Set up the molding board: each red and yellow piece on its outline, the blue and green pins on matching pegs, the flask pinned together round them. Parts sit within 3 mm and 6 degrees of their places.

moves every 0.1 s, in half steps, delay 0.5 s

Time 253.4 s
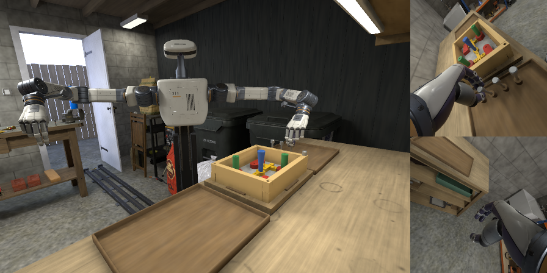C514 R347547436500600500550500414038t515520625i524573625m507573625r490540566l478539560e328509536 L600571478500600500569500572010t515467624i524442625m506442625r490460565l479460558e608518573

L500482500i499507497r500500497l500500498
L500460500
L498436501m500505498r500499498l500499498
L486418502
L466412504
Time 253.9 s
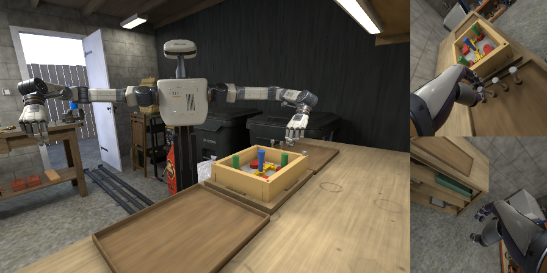C514 R347547436500600500550500414038t515520625i524573625m507573625r490540566l478539560e328509536 L600571478500600500569500572010t515467624i523442626m506443625r490460560l479460554e608518573

L442424507501500502500r499499499l500499499
L419444507499502502500
L405466509
L399478511499502502500r500498499
L403484510
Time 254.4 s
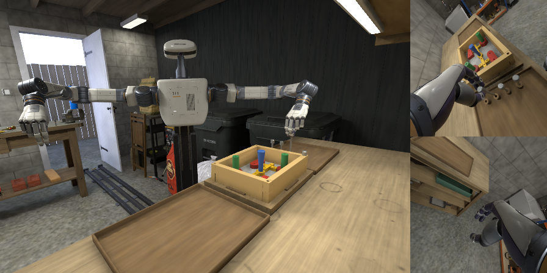C514 R347547436500600500550500414038t515520625i524573625m507573625r490540566l478539560e328509536 L599557478500600500569500572010t515467624i524442625m506443625r491460557l479459552e608516573

L409488510
L429498506501500504500
L456508505
L480510502
L494506502
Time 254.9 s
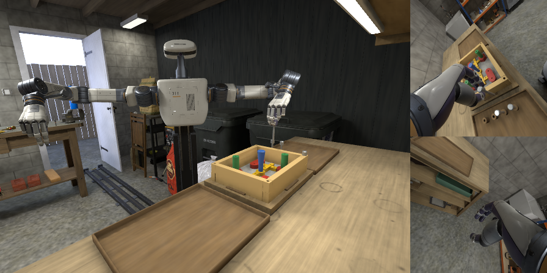C514 R347547436500600500550500414038t515520625i524573625m507573625r490540566l478539560e328509536 L574545481499600499570501571010t515467624i524442625m506443625r490458556l478459551e608515574

hold
hold
hold
L495500504498500499500
L490502509497500497500
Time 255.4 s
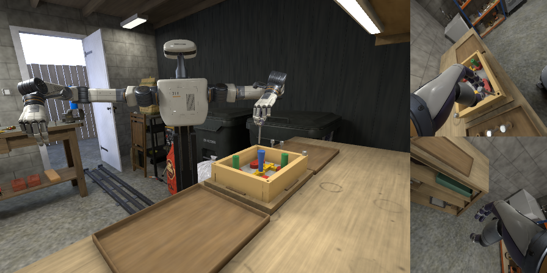C514 R347547436500600500550500414038t515520625i524573625m507573625r490540566l478539560e328509536 L564546482498600500570502571010t515467624i524442625m506443625r490457556l478459551e608516573

L487504512496500495500
L485504513496502495500
hold
L497500503
hold
hold
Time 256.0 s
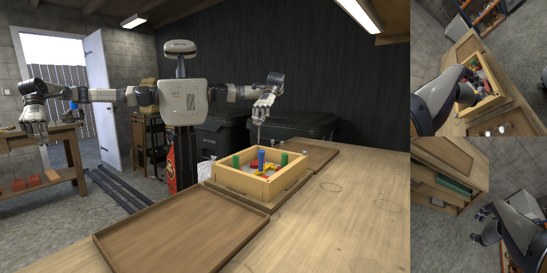C514 R347547436500600500550500414038t515520625i524573625m507573625r490540566l478539560e328509536 L563547483499600498570502571010t515467624i524442625m506443625r490457556l478459551e608515574

L500502500
L500506500
L500510500
L500510500
L500510500
L501512502
L501510502
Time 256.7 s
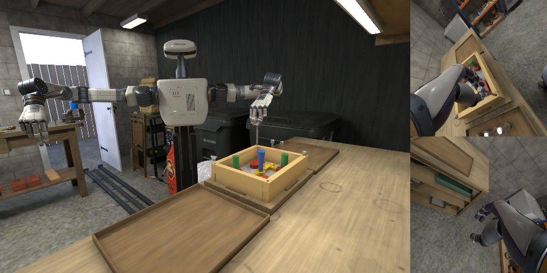C514 R347547436500600500550500414038t515520625i524573625m507573625r490540566l478539560e328509536 L561547484501600497571502571010t515467624i524442625m506443625r490457556l478459551e608514575

L500504500
L499500498498498501500
hold
L500500500500500500500
hold
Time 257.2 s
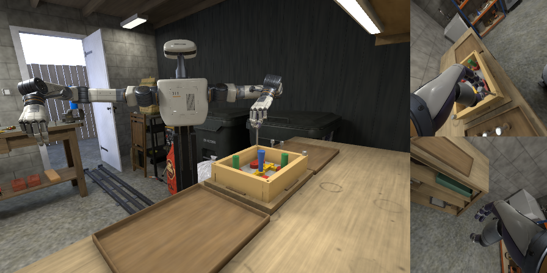C514 R347547436500600500550500414038t515520625i524573625m507573625r490540566l478539560e328509536 L561550484501600497571501571010t515467624i524442625m506443625r490457556l478459551e608514576

L500498500
hold
L500504500
L500510500
L500518500
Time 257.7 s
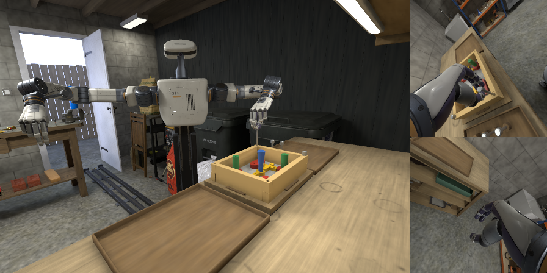C514 R347547436500600500550500414038t515520625i524573625m507573625r490540566l478539560e328509536 L561551484501600496570502571010t515467624i524442625m506443625r490457556l478459551e608514577

L500526500
L500532500
L501532502
L500532500
L500534500
L500534500
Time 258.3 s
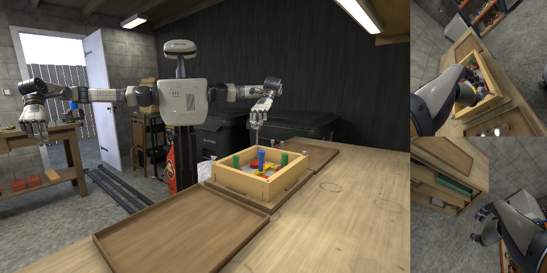C514 R347547436500600500550500414038t515520625i524573625m507573625r490540566l478539560e328509536 L561552484501600497571502571010t515467624i524442625m506443625r490457556l478459551e608514577

L500532500
L500530500
L500528500
L500522500
L500514500
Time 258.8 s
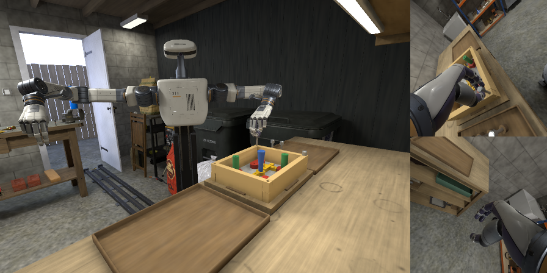C514 R347547436500600500550500414038t515520625i524573625m507573625r490540566l478539560e328509536 L561561484501600497571502571010t515467624i524442625m506443625r490457556l478459551e608515577

L500510500
L500510500
hold
hold
hold
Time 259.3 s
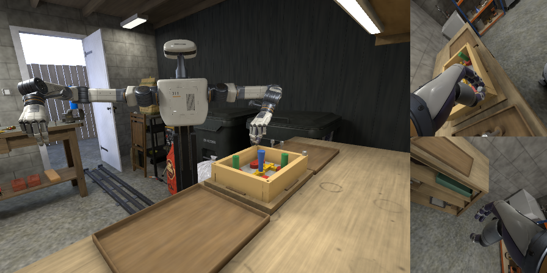C514 R347547436500600500550500414038t515520625i524573625m507573625r490540566l478539560e328509536 L561568484501600497571502571010t515467624i524442625m506443625r490457556l478459551e608515577

Lt500494499i499504499m500503499
L500498500t501500500i500501500m500501500
Lt500502500i500498500m500498500
L500496500t500504500i500496500m500496500
L500490500t500510500i501488500m500487500r500501502l500501501
L501480502t500514500i500484500m500484500r500503503l501503503
L501460502t500509500i499488500r500502506l500502505
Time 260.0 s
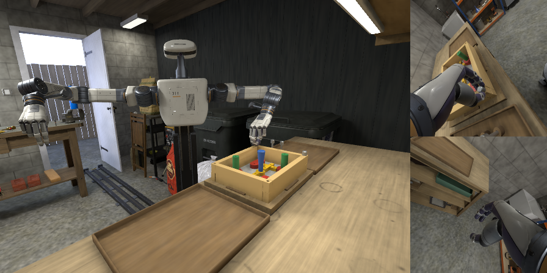C514 R347547436500600500550500414038t515520625i524573625m507573625r490540566l478539560e328509536 L561570484501600497571502571011t515468624i524442626m506442626r490457556l478459551e608515577

L507442504500498500500t500503500i499495500r500501504l500501503
L534448515500488500500l500500502
L561466530502478501500r500500502l501500502
L581486541505472503500
L583500542505470503500r500500502l501500502
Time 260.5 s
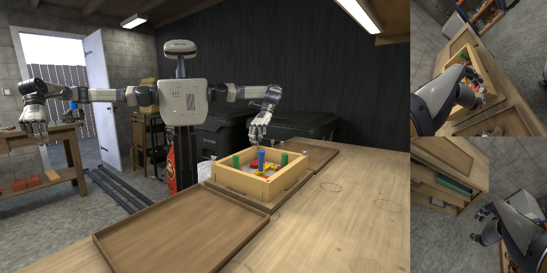C514 R347547436500600500550500414038t515520625i524573625m507573625r490540566l478539560e328509536 L561567484501600497571502571038t515481625i524427626m506428626r490460559l479461553e608515577

L573516535502474501500r500500502l500500502
L555528526502480499500r500500502e486478537
L531532514502490499500r500500502l500500501e494496516
L512526505
L500516500
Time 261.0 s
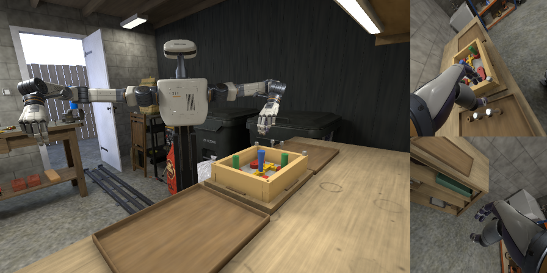C514 R347547436500600500550500414038t515520625i524573625m507573625r490540566l478539560e328509536 L574558491500600498559501581042t515481625i524425626m506424626r490460563l479461557e606507587

hold
hold
hold
L500506500t500494500i500506500m500505500
L502512499
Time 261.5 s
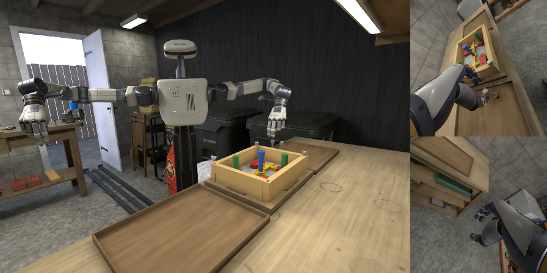C514 R347547436500600500550500414038t515520625i524573625m507573625r490540566l478539560e328509536 L583564495500600500549500587042t515481625i524425626m506425626r490460566l479461559e603502595

L500522500t500495500i500506500m500506500
L500530500t500495500i500506500m500506500
L500528500t500495500i500506500m500506500
L500518500500498500500t500495500i500507500m500506500
L500508500t500495500i500507500m500506500
Lt500495500i500507500m500506500
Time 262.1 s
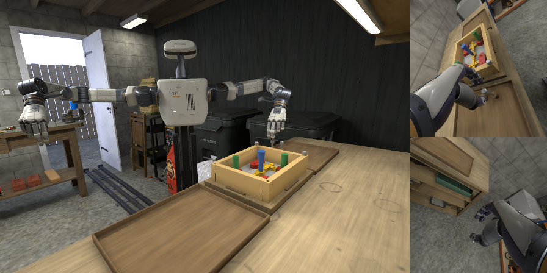C514 R347547436500600500550500414038t515520625i524573625m507573625r490540566l478539560e328509536 L583565495500600500549500587033t515477625i524429626m506428626r490460566l479461559e603503595

Lt500495500i500507500m500506500
L500500500t500499499i500504499m500506499
Lt500494498m500502498
Lt501489497i499503498m500503498r500500498l500499498
Lt501484496i498505498m500504498r500500497l501500497
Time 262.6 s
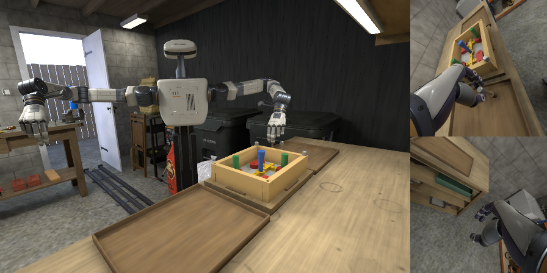C514 R347547436500600500550500414038t515520625i524573625m507573625r490540566l478539560e328509536 L583571495500600500548500588016t515470625i524439626m506438626r490460566l479461559e604503594

Lt501487496m500506497r500500497l501499497
Li499507498r500500497l501499497
Lt501488496m499507497r500500497
Lr500500497l500500498
hold
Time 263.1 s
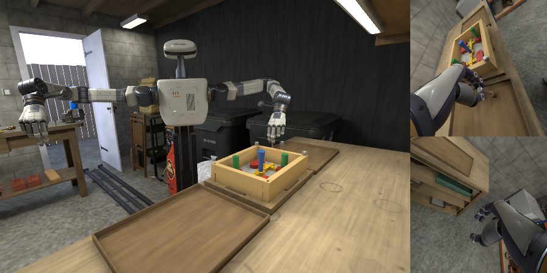C514 R347547436500600500550500414038t515520625i524573625m507573625r490540566l478539560e328509536 L583571495500600500548500588011t515468624i524443626m506441625r490460566l479461559e604503594

Lr500499497l500500498
L500492500
L500478500
L500454500r499499498l500499499
L500426500
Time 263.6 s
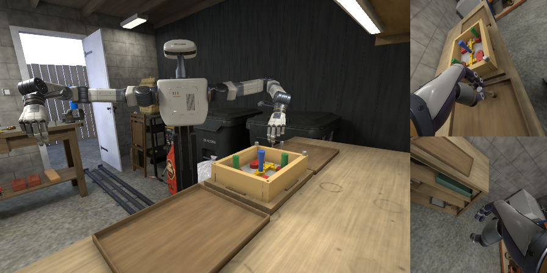C514 R347547436500600500550500414038t515520625i524573625m507573625r490540566l478539560e328509536 L583571495500600500548500588009t515467624i525444626m506441625r490460560l479460554e604503594

L492404494
L480396483r500498499l500499499
L460412464500496500500
L440440443500494500500
L425470428501492502500
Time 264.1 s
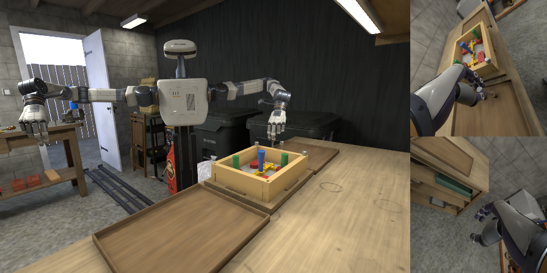C514 R347547436500600500550500414038t515520625i524573625m507573625r490540566l478539560e328509536 L583564495500600500548500588009t515467624i525444626m506441625r490459557l479459552e603502596

L417490422501492502500
L414498421500492500500
L414500421498492501500e497562370
L412498421498492501500
L415500423500492500500
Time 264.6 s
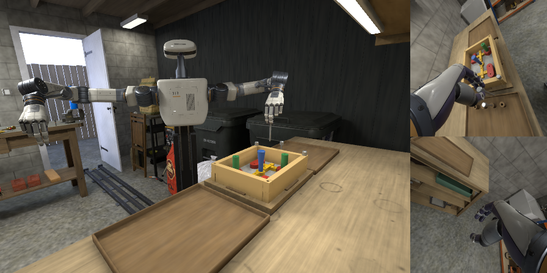C514 R347547436500600500550500414038t515520625i524573625m507573625r490540566l478539560e328509536 L574544487500600500546500589009t515467624i525444626m506441625r490457556l478458551e607510582

L412500421500492500500
L414502421498490501500
L414500421498490501500
L415500423498492501500
L413500423498492501500
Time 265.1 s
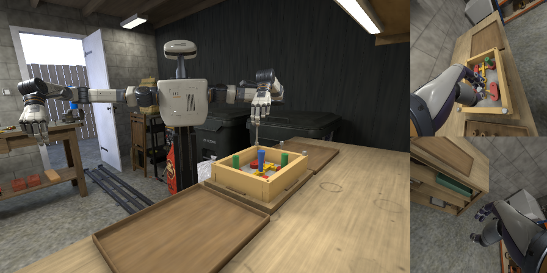C514 R347547436500600500550501414038t515520625i524573625m507573625r490540566l478539560e328510536 L552543467499600500539501592009t515467624i525444626m506441625r490457556l478458551e605525549

L413500423498492501500
L418502426498492501500
L423504429498492501500
L440508443
L463514465
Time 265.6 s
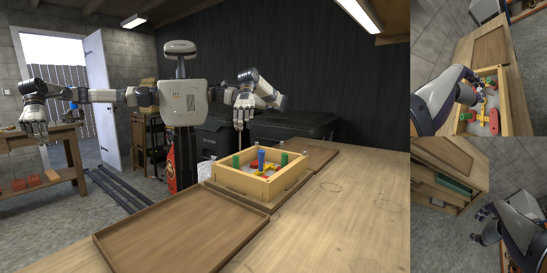C514 R347547436499600500550501414038t515520625i524573625m507573625r490540566l478539560e328510536 L533543448499600499532501595009t515467624i525444626m506441625r490457556l478458551e595529525

L485514486500498500500
L497508497i498507497
hold
L500500500498500501500
L500500500
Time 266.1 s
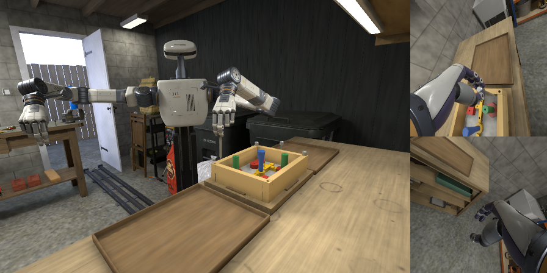C514 R347547436500600500550501414038t515520625i524573625m507573625r490540566l478539560e328510536 L512545429498600499526501596009t515467624i525444626m506441625r490457556l478458551e576530503

hold
hold
hold
L495500506499500498500
L491502511
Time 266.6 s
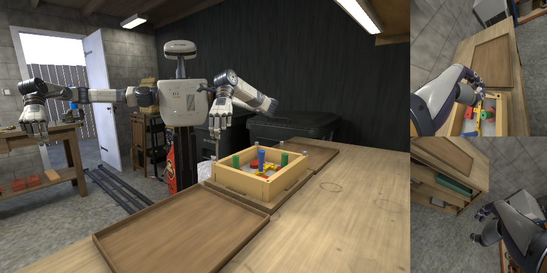C514 R347547436500600500550500414038t515520625i524573625m507573625r490540566l478539560e328510536 L511546428498600499525502597009t515467624i524444625m506441625r490457556l478458551e575530503

L487504512499500496500
L487504512
hold
hold
hold
L500500500
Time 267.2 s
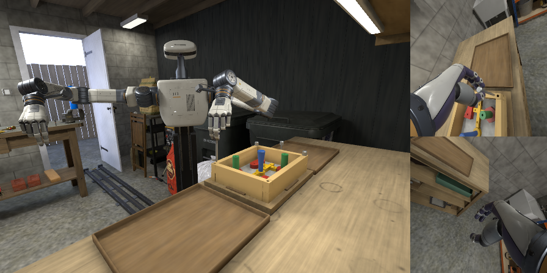C514 R347547436500600500550500414038t515520625i524573625m507573625r490540566l478539560e328510536 L510546429499600498525502597009t515467624i524444625m506441625r490457556l478458551e576530503

L500504500
L501508502
L501512502
L500512500
L500512500
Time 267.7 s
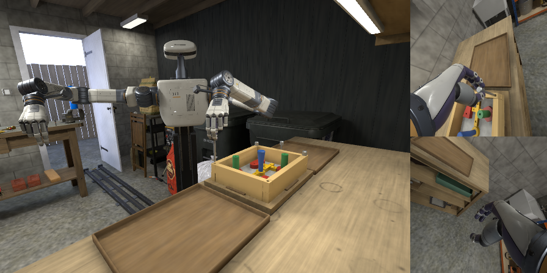C514 R347547436500600500550500414038t515520625i524573625m507573625r490540566l478539560e328510536 L508547431500600498525502597009t515467624i524444625m506441625r490457556l478458551e575531503

L500510500
hold
hold
hold
L500504500
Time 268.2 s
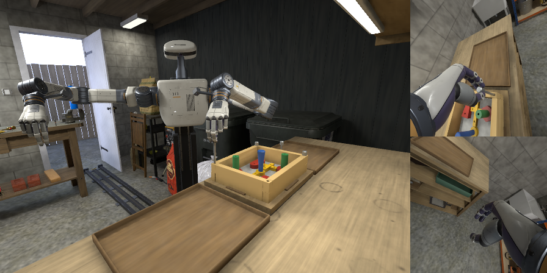C514 R347547436500600500550500414038t515520625i524573625m507573625r490540566l478539560e328510536 L508549431500600498525502597009t515467624i524444625m506441625r490457556l478458551e575532503

L500510500
L500520500
L500526500
L500530500
L500530500e504506507
L498532501
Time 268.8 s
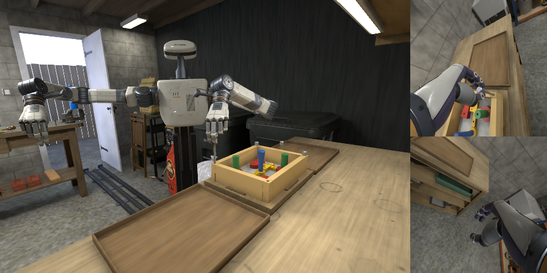C514 R347547436500600500550500414038t515520625i524573625m507573625r490540566l478539560e328510536 L508551431500600498525502597009t515467624i524444625m506441625r490457556l478458551e576533504

L498532501
L498534501
L500534500
L500532500
L500528500
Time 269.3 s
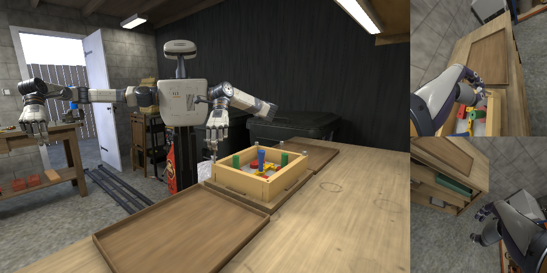C514 R347547436500600500550500414038t515520625i524573625m507573625r490540566l478539560e328509536 L508559431500600498525502597009t515467624i524444625m506441625r490457556l478458551e576536505

L500522500
L500514500
L500510500
L500510500
hold
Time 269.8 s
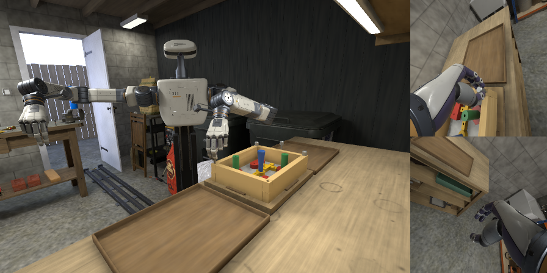C514 R347547436500600500550500414038t515520625i524573625m507573625r490540566l478539560e328509536 L508566431500600498525502597009t515467624i524444625m506441625r490457556l478458551e576539507

hold
hold
Lt501494498i499503499m500504498
L500498500t501500500i500501500m500501500
L500496500t500502500i500498500m500498500
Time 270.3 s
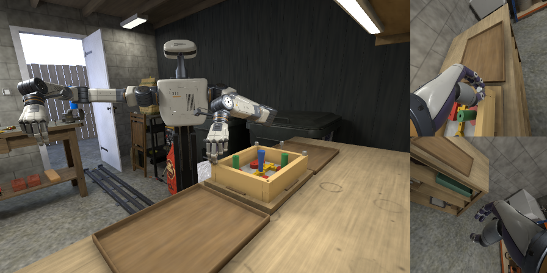C514 R347547436500600500550500414038t515520625i524573625m507573625r490540566l478539560e328509536 L508570431500600498525502597009t515467624i524444625m506441625r490457556l478458551e576541508

L500494500t500504500i500496500m500496500
L500488500t500510500i500487500m500489500r500501502l500501501
L501476502t500514500i500482500m500485500r500503504l501503503
L506452505t500509500m500489500r500501505l500501504
L515434510i499494500r500501503l500501503
L543448527r500500502l500499504
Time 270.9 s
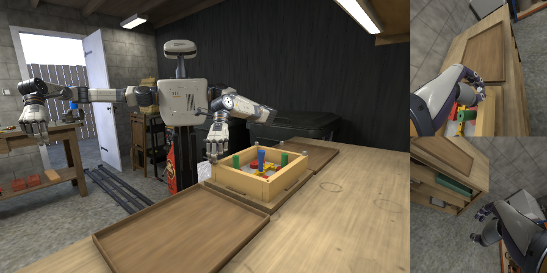C514 R347547436500600500550500414038t515520625i524573625m507573625r490540566l478539560e328509536 L508569431500600498525502597013t515469624i525443625m506440626r490457556l478458551e576541508

L570476548r500500502
L590498559r500500502
L593504560r500500502l500500501e571490586
L590508559r500500502
L590506559r500500502
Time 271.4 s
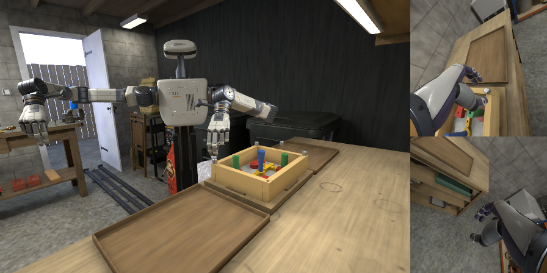C514 R347547436500600500550500414038t515520625i524573625m507573625r490540566l478539560e328509536 L510559432500600498525502597042t515482624i524425625m506425626r490459561l478460555e577537507

L591506561r500500502l501501501
L591504561502500499500
L591506561r500501501
L590506559502498501500l500501501
L590506559
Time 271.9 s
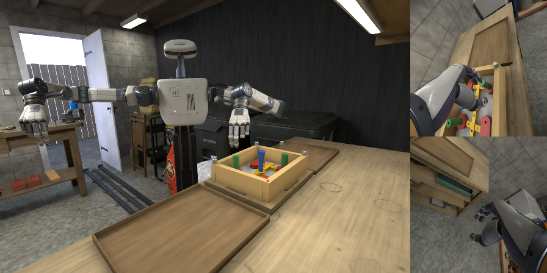C514 R347547436500600500550500414038t515520625i524573625m507573625r490540566l478539560e328509536 L532559447500600497525502597042t515482624i524425626m506425626r490459564l478460558e593535525

L590506559
L588506560502500499500
L590506559
L590504559
L590506559
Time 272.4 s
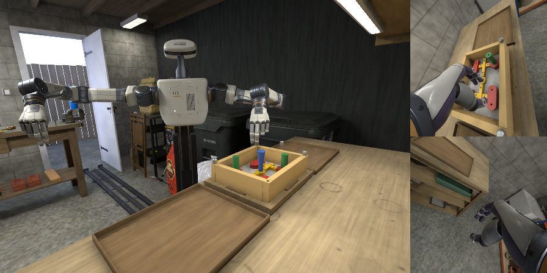C514 R347547436500600500550500414038t515520625i524573625m507573625r490540566l478539560e328509536 L555560463500600498525502597042t515482624i524425626m506425626r490460566l479461560e605529552

L583506555e486448573
L572508548
L549510532
L528516519
L510512507502500501500
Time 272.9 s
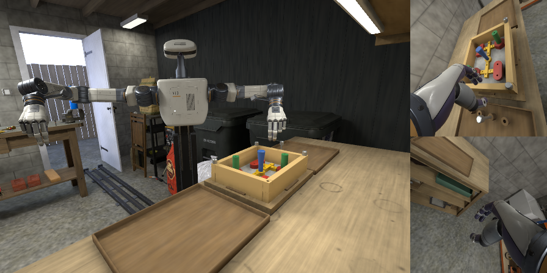C514 R347547436500600500550500414038t515520625i524573625m507573625r490540566l478539560e328509536 L578561478500600499525501597042t515482624i524425626m506425626r490460566l478461560e608514578

hold
hold
hold
L499506498t500495500i500505500m501505500
L499512498
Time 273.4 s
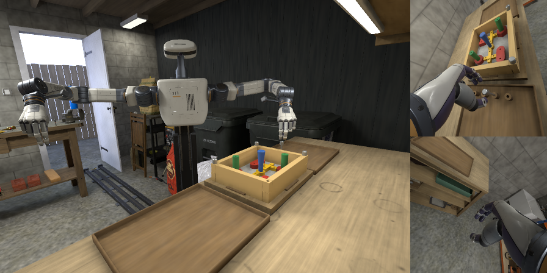C514 R347547436500600500550500414038t515520625i524573625m507573625r490540566l478539560e328509536 L592564487500600499525501597042t515482624i524425626m506425626r490460566l478461560e605504591

L499524498t500495500i500506500m500506500
L500530500t500496500i500506500m500506500
L500528500t500496500i500506500m500506500
L502520499t500496500i500506500m500506500
Lt500496500i500506500m500506500
L500502500t500495500i500506500m500506500
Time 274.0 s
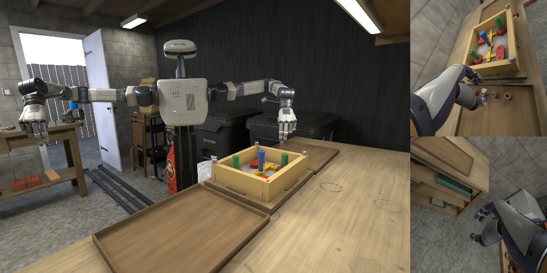C514 R347547436500600500550500414038t515520625i524573625m507573625r490540566l478539560e328509536 L592565487500600500525500597035t515478624i524429626m507428626r490460566l478461560e605505590

Lt500495500i500506500m500506500
Lt500495500i500506500m500506500
Lt499500500m500501500
Lt500494498i499502498m500502498l501500499
Lt501489497i499503498m499504497r500500497l501499498
